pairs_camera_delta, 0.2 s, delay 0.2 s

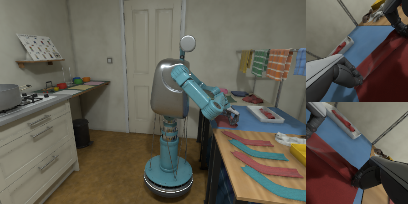R 595 158 1257, 0 96 29, 98 5 -19, 0, tips 14 40 125, 18 50 125, 4 48 125. L 627 108 1437, 0 96 29, -98 -6 19, 0, tips 11 -39 125, 20 -44 123, 3 -48 126. Base. Camera 1322, 0 -96 -29

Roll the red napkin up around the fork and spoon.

R: position x=-5 y=+4 z=+2 rotation rx=+0.0 ry=+0.0 rz=+0.0 thumb thumb_x=+3 thumb_y=+21 thumb_z=-8 index index_x=+2 index_y=-13 index_z=-6 middle middle_x=+1 middle_y=-7 middle_z=-4 | L: position x=-2 y=+3 z=+1 grip=+1 thumb thumb_x=+6 thumb_y=-21 thumb_z=-8 index index_x=-1 index_y=+9 index_z=-4 middle middle_x=+2 middle_y=+8 middle_z=-4 | base forward=+0 left=+0 turn_left=+0.0
